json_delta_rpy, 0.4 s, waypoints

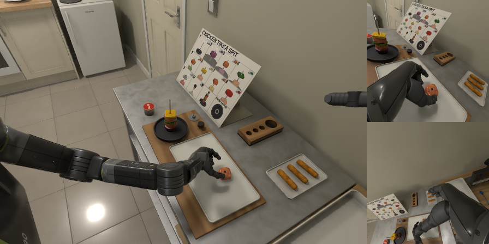R 505 -259 504, 28 77 -57, 81 -51 -29, 96, tips 15 -12 123, 21 106 124, 4 106 125, -13 107 122, -28 104 102. L 546 -32 74, 64 -45 -62, -57 -82 0, 37, tips 15 -11 124, 15 -82 126, 7 -44 74, -10 -40 66, -21 -39 59. Camera 189 -271 675, 45 55 -70, 78 -62 2

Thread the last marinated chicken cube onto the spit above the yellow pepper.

{"right": {"position": {"x": 0.3, "y": -0.3, "z": -0.2}, "rotation": {"roll": 0.0, "pitch": -0.1, "yaw": 0.0}}, "left": {"position": {"x": 16.6, "y": -11.3, "z": -37.7}, "rotation": {"roll": 0.0, "pitch": -0.1, "yaw": 0.0}, "thumb": {"thumb_x": 0.1, "thumb_y": 0.0, "thumb_z": 0.0}, "index": {"index_x": 0.0, "index_y": -0.2, "index_z": 0.0}, "middle": {"middle_x": 0.0, "middle_y": 0.0, "middle_z": 0.1}, "ring": {"ring_x": -0.1, "ring_y": -0.1, "ring_z": -0.4}, "little": {"little_x": 0.3, "little_y": -0.1, "little_z": -0.7}}}
